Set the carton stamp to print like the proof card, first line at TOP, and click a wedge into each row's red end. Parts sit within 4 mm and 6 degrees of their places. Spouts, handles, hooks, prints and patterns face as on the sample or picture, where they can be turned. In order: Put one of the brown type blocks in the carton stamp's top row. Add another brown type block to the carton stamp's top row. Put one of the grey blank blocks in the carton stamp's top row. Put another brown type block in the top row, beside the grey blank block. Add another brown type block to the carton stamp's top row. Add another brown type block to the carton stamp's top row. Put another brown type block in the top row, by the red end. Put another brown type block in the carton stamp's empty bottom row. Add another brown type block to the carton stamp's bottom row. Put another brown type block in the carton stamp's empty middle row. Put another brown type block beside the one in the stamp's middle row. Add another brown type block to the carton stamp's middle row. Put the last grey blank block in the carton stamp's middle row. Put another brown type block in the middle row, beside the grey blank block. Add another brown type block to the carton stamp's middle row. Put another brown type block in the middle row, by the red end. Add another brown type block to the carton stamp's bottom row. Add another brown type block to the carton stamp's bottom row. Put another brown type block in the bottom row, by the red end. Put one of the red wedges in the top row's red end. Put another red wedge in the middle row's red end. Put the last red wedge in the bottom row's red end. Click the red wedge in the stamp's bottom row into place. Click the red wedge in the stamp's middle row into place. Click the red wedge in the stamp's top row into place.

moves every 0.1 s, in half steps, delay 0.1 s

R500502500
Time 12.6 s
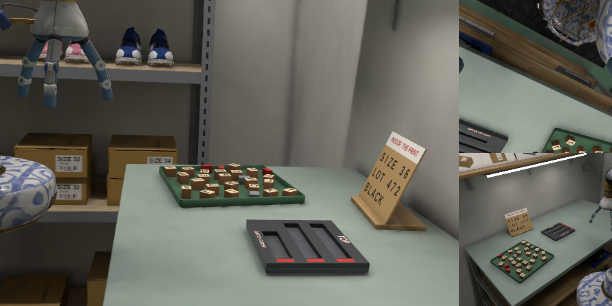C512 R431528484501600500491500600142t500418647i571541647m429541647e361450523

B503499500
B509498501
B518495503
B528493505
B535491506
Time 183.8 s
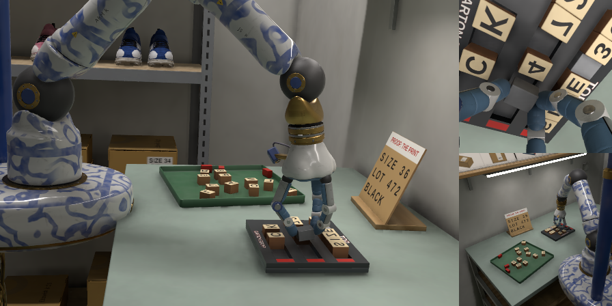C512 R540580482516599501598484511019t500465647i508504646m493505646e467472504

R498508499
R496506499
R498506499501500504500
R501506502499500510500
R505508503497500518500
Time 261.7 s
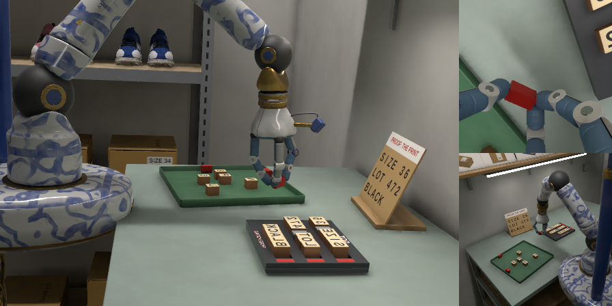C512 R527571523508600504422509438019t500464646i507504647m493504647e458467542

R538504386499542496500
R538504386499542496500
R537504390499540496500
R538504388499536496500
R538506388499532496500
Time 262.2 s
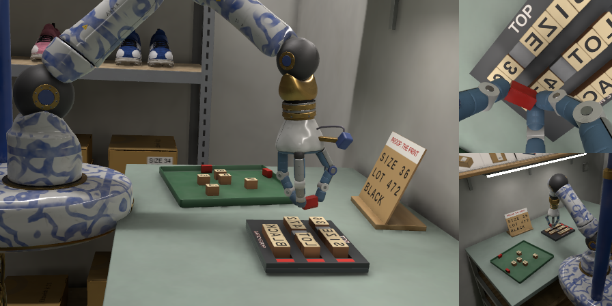C512 R537572495511599501406511469019t500464646i507504647m493504647e469473534

R535514398499526498500
R529522412499520498500
R520528441
R511528468499504498500
R505520487
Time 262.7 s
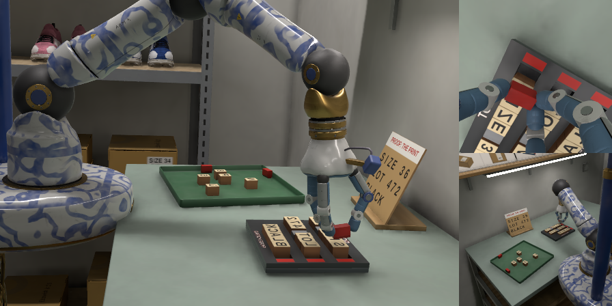C512 R546576470513599498401513490019t500464646i507504647m493504647e480485521

hold
hold
hold
hold
R500508500501498498500
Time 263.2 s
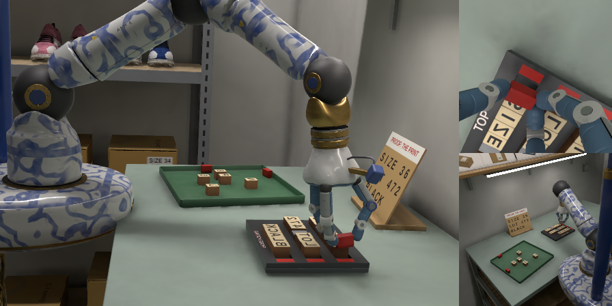C512 R546578468513599497401513490019t500464646i507504647m493504647e482486520

R498516501
R497518503
R499516504
R499514502
R500514500
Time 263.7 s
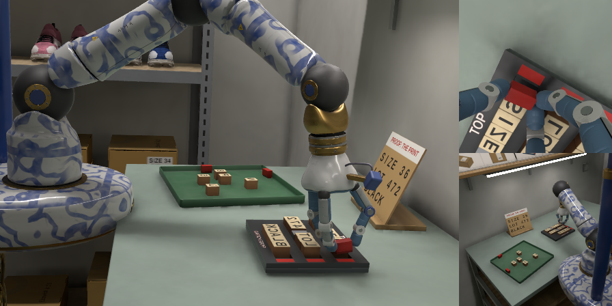C512 R546581469514599498402514490019t500464646i507504647m493504647e482487520

R498508499
R496504501
R498504501499500504500
R502506501500500508500
R504506499498500514500
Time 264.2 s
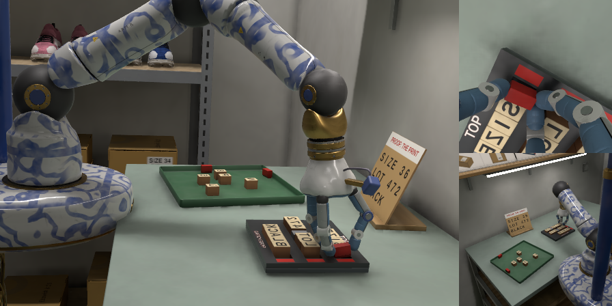C512 R546583469513599497401513490019t500464646i507504647m493504647e483488520

R504504499497500518500
R502502501497500518500
R500502500499500512500
R498500499500500506500
R498500499
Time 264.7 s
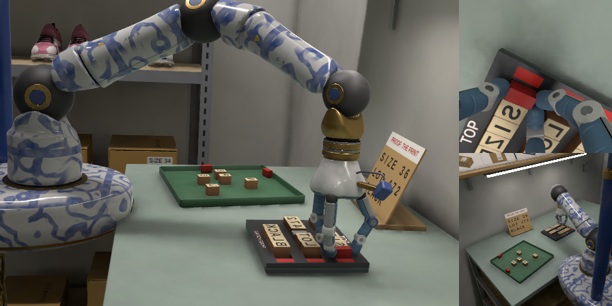C512 R546583469499600496401499489019t500464646i507504647m493504647e487495520

Rt500501501i499501500m500501500
Rt500502501i499501499
Rt500494501
Rt500491499
Rt500488498
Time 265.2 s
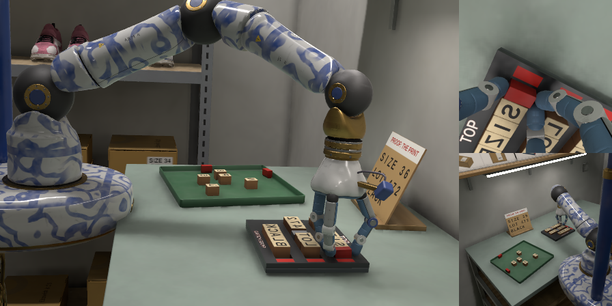C512 R546583469499600496401498489021t500462647i507505647m492505647e487495519

Rt500495498i500499500
Rt500501500m501499500
Rt500504501
Rt500504501
hold
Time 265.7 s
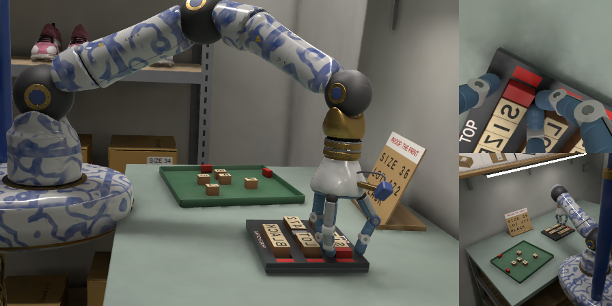C512 R546583469499600496401498489026t500455646i508504647m493504647e487495519

hold
Ri499500500
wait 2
R500484506500494500500
R497464520500488500500
R481458551500474500500
R468464585500458500500e457438561
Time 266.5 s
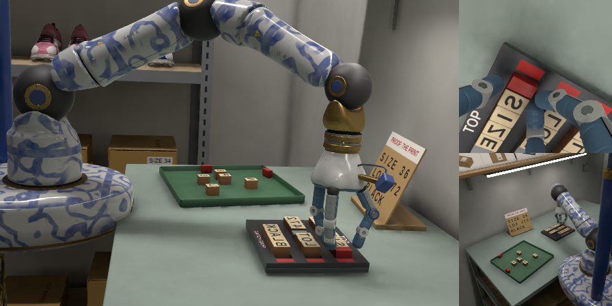C512 R545578472499600496402498483024t500457647i508504647m493504647e483489523

R460478605500442500500
R458494615502430501500
R456500621501420502500
R456502621501416502500
R456504621501416502500
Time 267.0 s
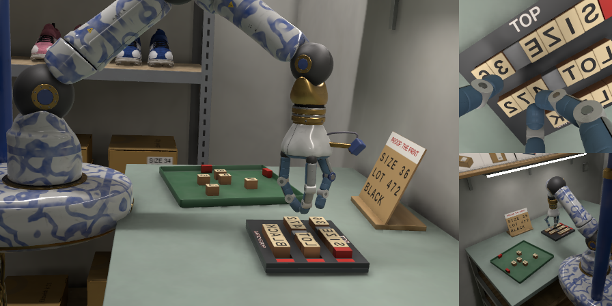C512 R535574499502600496425499434024t500457647i507504647m493504647e471475536

R456502621503418503500
R459502619503418503500
R457504619501416502500
R457504619501416502500
R459502619501418502500
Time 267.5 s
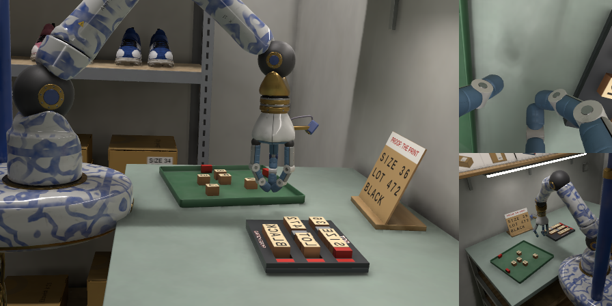C512 R523574532503600498496499400024t500457647i507504647m493504647e456465542

R459502619501418502500
R458502621501418502500
R457504619501418502500
R457504619501418502500
R459502619501418502500
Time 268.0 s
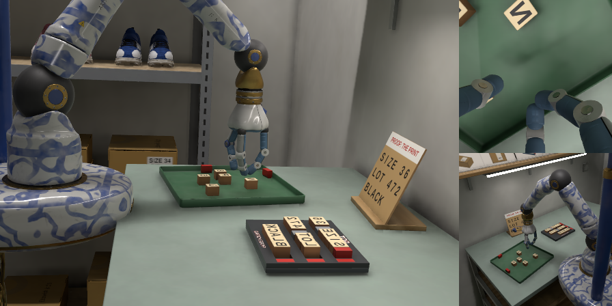C512 R511574565502600500568499426024t500457647i507504647m493504647e448463548

R458504621501418502500
R458504621499422502500
R457504617499432502500
R461510610502448501500
R466514599502462501500
